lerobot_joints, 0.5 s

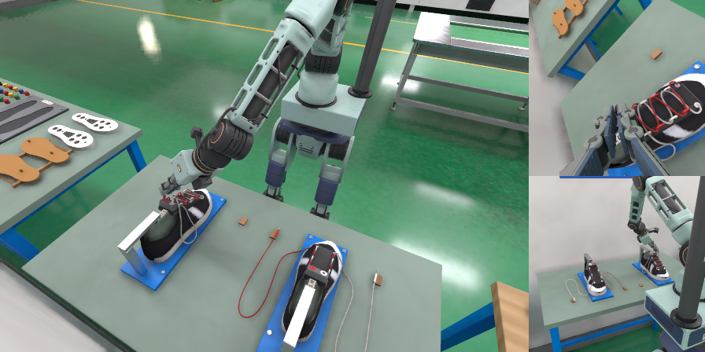R joints -16 45 -27 98 -43 37 150, 582 -222 182, 13 -68 -72, -85 29 -43, 4. Torso joints 431. Base. Camera 892 206 698, -64 -30 -71, -44 90 2
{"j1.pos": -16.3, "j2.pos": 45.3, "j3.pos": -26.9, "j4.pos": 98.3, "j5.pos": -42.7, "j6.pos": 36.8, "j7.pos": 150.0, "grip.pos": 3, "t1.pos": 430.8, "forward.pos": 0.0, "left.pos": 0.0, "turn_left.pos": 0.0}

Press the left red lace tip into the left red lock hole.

{"j1.pos": -15.8, "j2.pos": 46.6, "j3.pos": -26.6, "j4.pos": 97.2, "j5.pos": -42.3, "j6.pos": 36.3, "j7.pos": 150.0, "grip.pos": 0, "t1.pos": 430.6, "forward.pos": 0.0, "left.pos": 0.0, "turn_left.pos": 0.0}
